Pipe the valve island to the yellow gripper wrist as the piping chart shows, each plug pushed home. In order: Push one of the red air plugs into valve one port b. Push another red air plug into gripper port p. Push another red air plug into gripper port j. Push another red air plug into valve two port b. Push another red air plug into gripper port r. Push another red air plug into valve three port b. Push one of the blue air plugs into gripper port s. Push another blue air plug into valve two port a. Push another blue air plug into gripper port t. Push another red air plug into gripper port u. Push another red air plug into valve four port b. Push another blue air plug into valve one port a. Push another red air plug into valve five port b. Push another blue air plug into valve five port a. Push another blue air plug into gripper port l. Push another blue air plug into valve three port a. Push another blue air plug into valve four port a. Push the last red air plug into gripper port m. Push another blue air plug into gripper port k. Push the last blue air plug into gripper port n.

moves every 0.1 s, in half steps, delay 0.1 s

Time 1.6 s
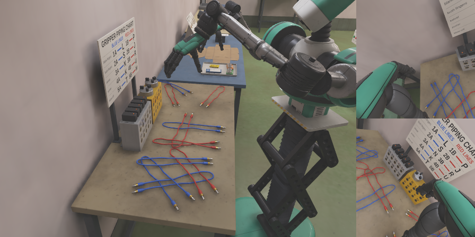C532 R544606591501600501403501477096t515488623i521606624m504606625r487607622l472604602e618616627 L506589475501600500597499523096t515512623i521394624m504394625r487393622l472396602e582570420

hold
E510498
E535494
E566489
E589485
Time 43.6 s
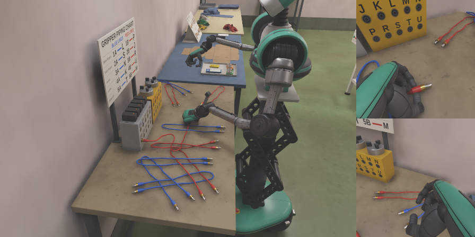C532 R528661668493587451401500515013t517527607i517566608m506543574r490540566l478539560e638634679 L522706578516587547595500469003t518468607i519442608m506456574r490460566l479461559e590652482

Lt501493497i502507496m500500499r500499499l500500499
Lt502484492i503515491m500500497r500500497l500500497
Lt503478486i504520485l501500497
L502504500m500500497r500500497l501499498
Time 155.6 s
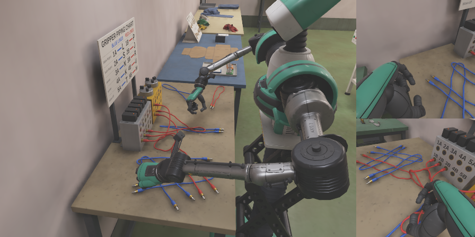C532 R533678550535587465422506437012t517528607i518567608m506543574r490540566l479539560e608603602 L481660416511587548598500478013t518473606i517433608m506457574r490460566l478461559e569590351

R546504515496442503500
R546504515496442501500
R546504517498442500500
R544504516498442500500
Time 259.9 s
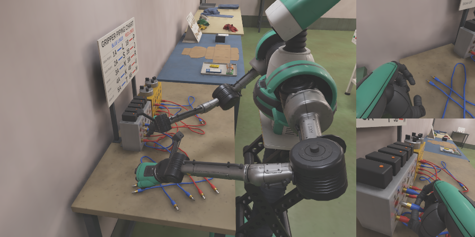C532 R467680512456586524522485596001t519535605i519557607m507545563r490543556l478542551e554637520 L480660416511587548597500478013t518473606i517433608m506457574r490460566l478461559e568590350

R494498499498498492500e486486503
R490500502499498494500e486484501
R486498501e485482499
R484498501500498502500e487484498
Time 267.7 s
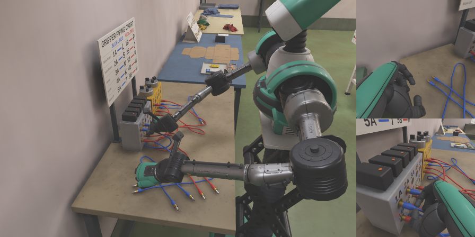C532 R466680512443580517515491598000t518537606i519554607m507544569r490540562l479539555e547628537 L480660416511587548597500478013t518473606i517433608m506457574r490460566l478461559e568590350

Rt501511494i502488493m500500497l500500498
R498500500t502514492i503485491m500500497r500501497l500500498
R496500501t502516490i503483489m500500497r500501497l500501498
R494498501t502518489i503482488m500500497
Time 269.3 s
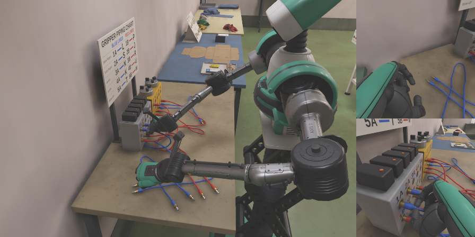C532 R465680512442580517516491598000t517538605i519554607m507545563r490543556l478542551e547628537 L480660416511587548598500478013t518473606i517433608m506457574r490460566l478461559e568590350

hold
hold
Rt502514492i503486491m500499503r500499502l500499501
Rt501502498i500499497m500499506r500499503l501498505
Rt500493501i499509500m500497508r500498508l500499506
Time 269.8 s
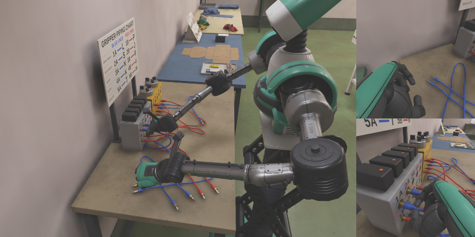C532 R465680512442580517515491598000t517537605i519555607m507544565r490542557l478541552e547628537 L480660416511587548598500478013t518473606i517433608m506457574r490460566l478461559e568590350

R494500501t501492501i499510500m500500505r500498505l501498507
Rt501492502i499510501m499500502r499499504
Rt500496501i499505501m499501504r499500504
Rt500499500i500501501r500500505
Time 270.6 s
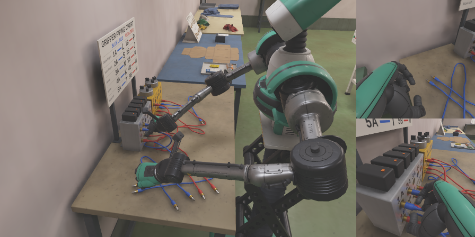C532 R465680512443580517516490598010t518530607i518565608m506543574r490540568l479539559e546628537 L480660416511587548598500478013t518473606i517433608m506457574r490460566l478461559e568590350

R518486498493494497500i500499500
R534474495489488496500
R547460489485482495500t499497500i499502500r500500499
R557458480485472495500r500500498
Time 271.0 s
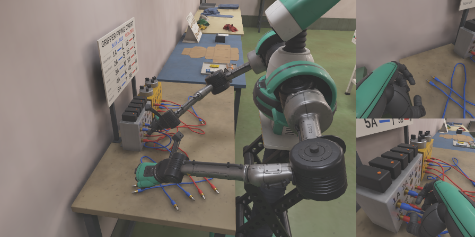C532 R470676511444582508509496600009t518530607i518564608m506544574r490540569l479539559e549629547 L480660416511587548597500478013t518473606i517433608m506457574r490460566l478461559e568590350

R561462467486464493500
R558476452493454493500r500500498e519494551
R551488439499446494500r500500498e512490538
R546496434501442496500e510492529
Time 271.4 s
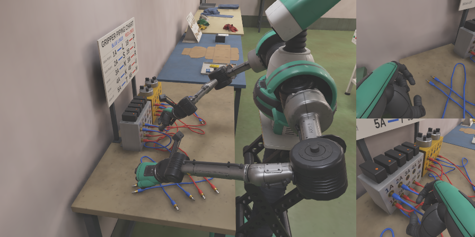C532 R484669500450585484475504597013t517527607i517567608m506544574r490540567l479539559e553628558 L480660416511587548597500478013t518473606i517433608m506457574r490460566l478461559e568590350

R543500432502442498500e509494523
R543500432502442498500e506492519
R545500432504442497500e504490518
R545502430504442499500e501490514
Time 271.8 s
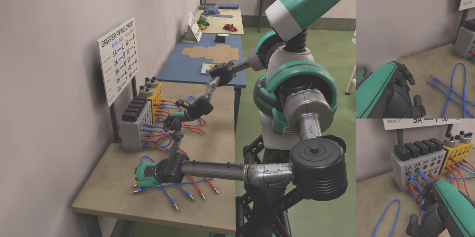C532 R493669487460586468441503581013t517527607i517567608m506544574r490540566l479539559e554627562 L480660416511587548597500478013t518473606i517433608m506457574r490460566l478461559e568590350

R543504430502442500500e500490512
R543512430502442500500e500492510
R543518430502440500500e499492506
R541524431500440500500e498494502
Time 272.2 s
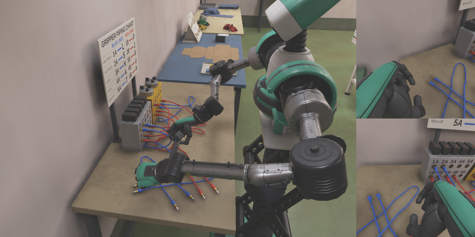C532 R503671471477587456413502549013t517527607i517567608m506544574r490540566l479539559e554625563 L480660416511587548597500478013t518473606i517433608m506457574r490460566l478461559e568590350

R541528431498442500500e496496499
R543532430498442500500e492496491
R543532430500442500500e487494486
R541530429500442502500e482492479
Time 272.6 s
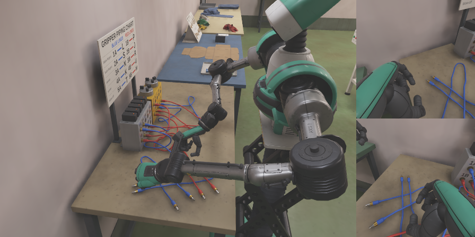C532 R513677456497587451400501508013t517527607i517567608m506544574r490540566l479539559e552624562 L480660416511587548597500478013t518473606i517433608m506457574r490460566l478461559e568590350

R541534431500444500500e480492471
R535538440498450500500e482494469
R527542452498460500500e485498468
R516552470498476500500e494512473
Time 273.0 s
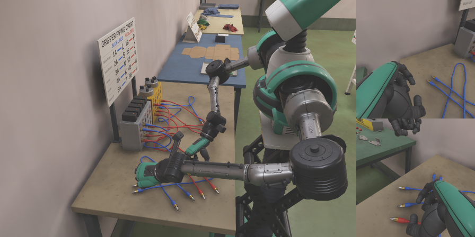C532 R523686442517587454406500467013t517527607i517567608m506544574r490540566l479539559e548623555 L480660416511587548597500478013t518473606i517433608m506457574r490460566l478461559e568590350

R505556487500490500500
R502548498
R500532500
R500516500
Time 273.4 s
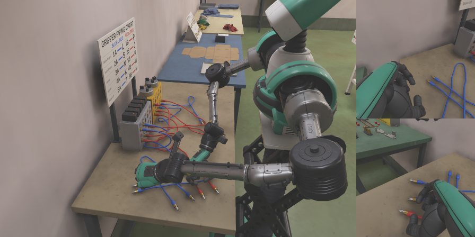C532 R525696440519587454407500462013t517527607i517567608m506544574r490540566l479539559e550627552 L480660416511587548597500478013t518473606i517433608m506457574r490460566l478461559e568590350

hold
hold
hold
R500508498500498500500
R499516496
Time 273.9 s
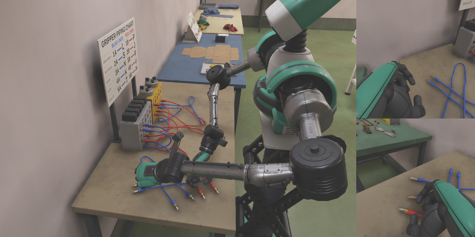C532 R524697440519587454407500462013t517527607i517567608m506544574r490540566l479539559e550628551 L480660416511587548598500478013t518473606i517433608m506457574r490460566l478461559e568590350

R499526494498496500500
R500532492
R499532494500498500500
R499526496t501503500i501497500
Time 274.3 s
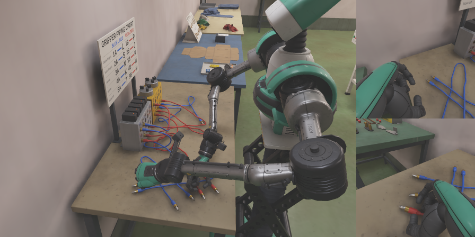C532 R524702438520587454408500460013t517527607i517567608m506544574r490540566l479539559e551631549 L480660416511587548598500478013t518473606i517433608m506457574r490460566l478461559e568590350

R500518498t501505500i501494500
R500512500
Rt500503500i500494500
Ri500494500
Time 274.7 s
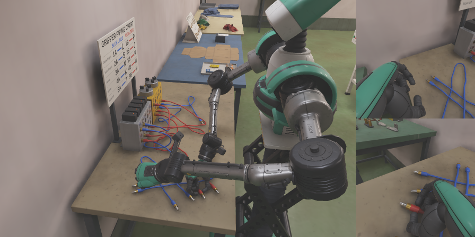C532 R524706438520587454408500460007t518531607i518562608m506544574r490540566l479539559e552632548 L480660416511587548597500478013t518473606i517433608m506457574r490460566l478461559e568590350

Rt499501500i500494500
Ri500499500
Rt501508496i502491495m500500498r500500499l500501499
Rt502517491i504484490m500500497r500500497l500501498
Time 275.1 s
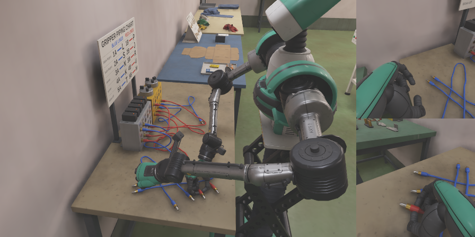C532 R524706438520587454408500460004t518532607i518558608m506544574r490540566l479539559e552632548 L480660416511587548598500478013t518473606i517433608m506457574r490460566l478461559e568590350

Rt503522487i505479485m500500497l501500497
R502498500m500500497r500500497l501501498e496494499
R502490502m500500497r500500497l501501498
R500470500t502520489i504481488m500500497l500500498
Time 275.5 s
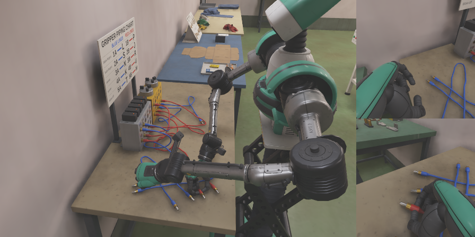C532 R524705438520587455408500460001t518534606i519556607m506544570r490540562l479540556e551631548 L480660416511587548597500478013t518473606i517433608m506457574r490460566l478461559e568590350

R500452500t501515492i503485491m500500497r500500497l500500498
R499434504500502500500t500511495i502489494m500500497l500500498
R498426513500506500500t501510495i502489494m500500497r500501497l500501498e485462526
R492434530500518498500t501511494m500500497r500501497l500501498
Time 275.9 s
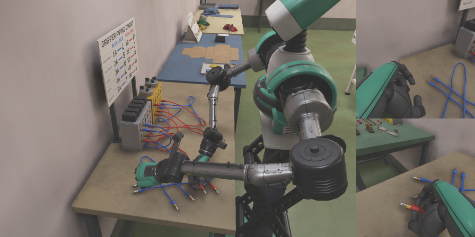C532 R524692439519587454408500462001t518534606i518556608m506544566r490540559l479540553e549625552 L480660416511587548597500478013t518473606i517433608m506457574r490460566l478461559e568590350

R486450552501530496500t502513493i503486492m500500497l500501498
R482468575501540496500t502515491i504484490m500501498r500501498
R477478588501548496500t502517490i504482488l500501499e534506556
R476484593501552494500t502519488i504481486m500501499r499502499e535504552
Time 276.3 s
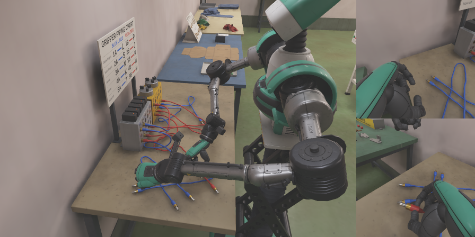C532 R519684453508587451401503489001t518534606i519556608m506545563r490541556l478542551e554625563 L480660416511587548597500478013t518473606i517433608m506457574r490460566l478461559e568590350

R474484593499554494500t503521487i505479485e534504546
R474484593499554496500e533502542
R476484593501554496500e532502536
R476482593499554494500t502521487e529498531
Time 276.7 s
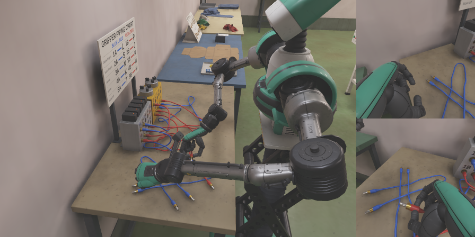C532 R514681470494586450403506523001t518534606i519556608m506545562r490543556l478542551e561625572 L480660416511587548597500478013t518473606i517433608m506457574r490460566l478461559e568590350

R476484593499554494500e526496529
R474488593499554496500e524498526
R473492591497554496500e523498522
R473500591497554495500e520498518
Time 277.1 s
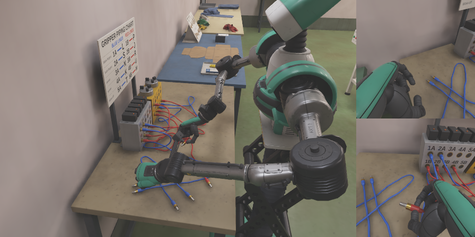C532 R508678490478586454419510558001t518534606i519556608m506545562r490543556l478542551e566624578 L480660416511587548597500478013t518473606i517433608m506457574r490460566l478461559e568590350

R473504591497554496500e519500514
R473508591497552496500t502519488i504481487e517502513
R475510591495552497500t502517490i504483489e515502511
R475510591495554497500t501513493i503486492m500500499r500501499l500500499e512502510
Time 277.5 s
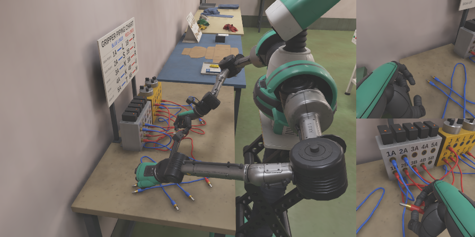C532 R501679512463586465452515587001t518534606i519556608m506545562r490543556l478542551e570624581 L480660416511587548597500478013t518473606i517433608m506457574r490460566l478461559e568590350

R473508591496554499500t501509495i502489494e509502504
R473510589496552499500t501512494i503487492e509502502
R475510589496552499500t501511494i503488492l501500500e504502501
R475510587496552501500t501513493i503486491m500500501l501500501e500502498
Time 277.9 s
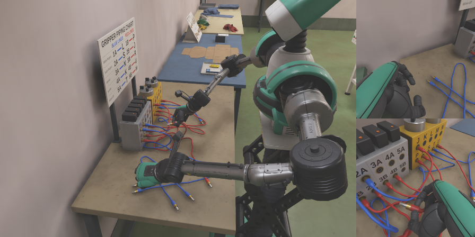C532 R494681532453585478489519598002t518534606i518556609m506545561r490543555l478542550e572624582 L480660416511587548598500478013t518473606i517433608m506457574r490460566l478461559e568590350

R472512585496550501500t501515492i503484489r500500501e497504495
R462514573496542501500t501517490i504482487e490504490
R454520556496530501500t502519489i504481486e480506482
R446526537498518500500t502521487i504479484e474508475
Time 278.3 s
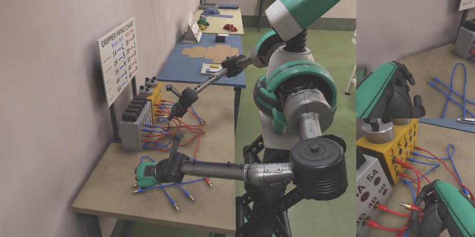C532 R487684547448585490517522596002t518534606i519556608m506545562r490543556l478542551e570625580 L480660416511587548598500478013t518473606i517433608m506457574r490460566l478461559e568590350

R445532521e472508471
R457538511t503522487i505479485
R471538506
R482530504
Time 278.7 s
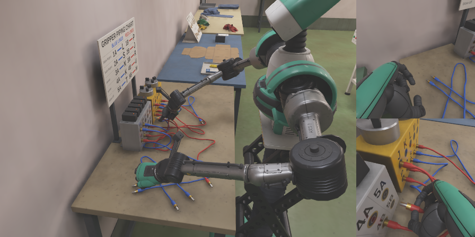C532 R477692551448585493523522595001t518535606i519556608m506545562r490543556l478542551e565628575 L480660416511587548597500478013t518473606i517433608m506457574r490460566l478461559e568590350

R492522502t503520488i505480486
Rt502516491i504484490m500500499r500500499l500500499
R500504500t501512494i502488493r500501498
Rt501510495i502489494r500500499
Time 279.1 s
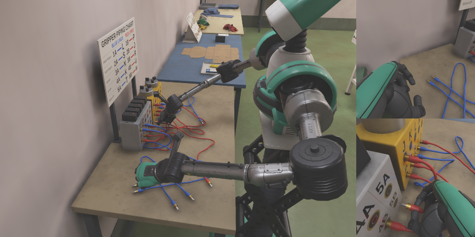C532 R476696551447585493522522595002t518534606i519556608m506545562r490543556l478542550e564628573 L480660416511587548597500478013t518473606i517433608m506457574r490460566l478461559e568590350

hold
Rm500500501l500500501
hold
hold
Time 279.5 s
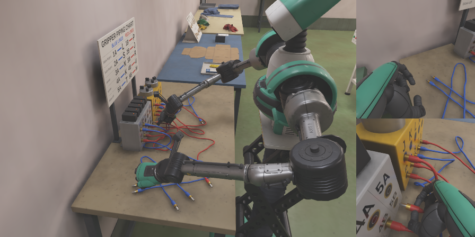C532 R476696551447585493522522595002t518534606i518556609m506545562r490543555l478542550e565629573 L480660416511587548598500478013t518473606i517433608m506457574r490460566l478461559e568590350

hold
hold
R496502501500498498500
R493502504499498494500
R489502504499496494500
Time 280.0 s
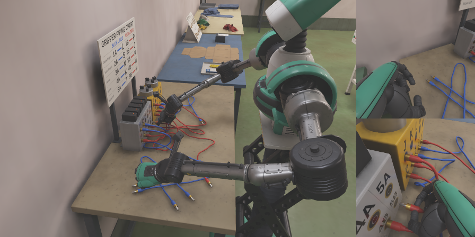C532 R475696552450586492522522595002t518534606i518556609m506545562r490543555l477542551e564628573 L480660416511587548597500478013t518473606i517433608m506457574r490460566l478461559e568590350

R487502505499496494500
R485500505500500498500
R484498503500504502500
R488498502500506502500t501512494i503487493r500500501
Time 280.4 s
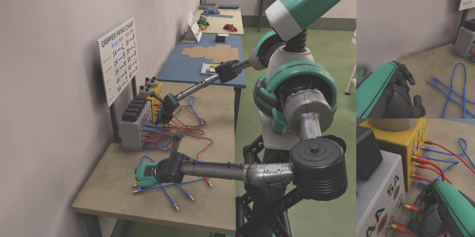C532 R472696552451587492522521595002t518534606i518556609m506545562r490543555l477542551e562628571 L480660416511587548597500478013t518473606i517433608m506457574r490460566l478461559e568590350

R490498502500506502500t501514493i503485491
Rt502516491i504483489
R493500504t503518490i504482488
Rt503520488i504480486
